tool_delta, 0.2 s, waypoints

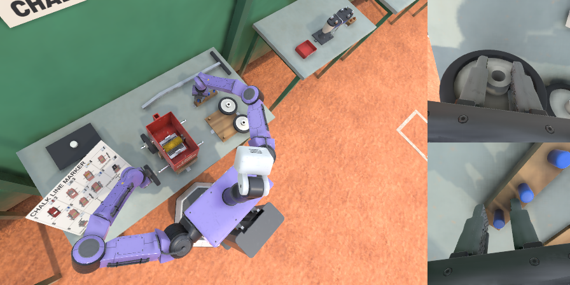R 98 1274 734, 0 100 0, 100 0 -2, 30. L -162 1211 204, 20 97 15, -63 1 78, 29. Base. Camera 1321, 14 93 32, 99 -15 0

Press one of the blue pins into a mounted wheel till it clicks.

R500500501500500500470 L503499530499500500471 B500500500
